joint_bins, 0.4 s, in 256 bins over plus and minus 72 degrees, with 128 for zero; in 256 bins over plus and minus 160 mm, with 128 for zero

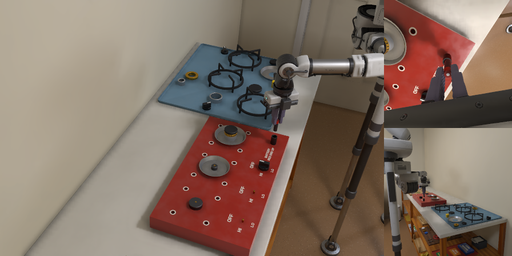R joints -111 104 93 92 76 87 69, 477 489 160, 0 -1 -100, -77 -64 1, 13. Torso joints 634. Base. Camera 316 1848 1164, 26 -74 -62, -93 -36 4

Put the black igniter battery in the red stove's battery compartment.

128 127 129 127 129 127 129 21 128 128 128 128
